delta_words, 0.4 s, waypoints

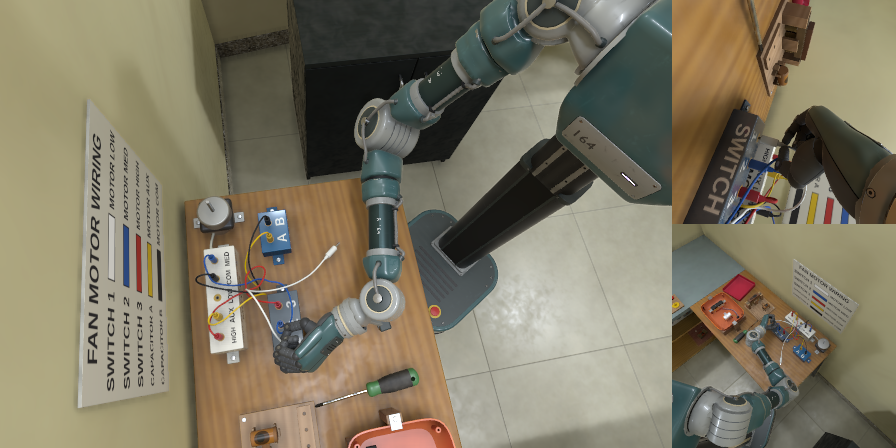R -66 788 39, -86 47 20, -26 -5 -97, 0, tips 18 38 105, 19 55 107, 6 44 73, -10 40 65, -21 39 59. Base. Camera 865, 5 94 33, 100 -6 0

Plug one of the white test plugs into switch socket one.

R down 1t500504499i501494497m500500496r500500495l501500496 B500500500
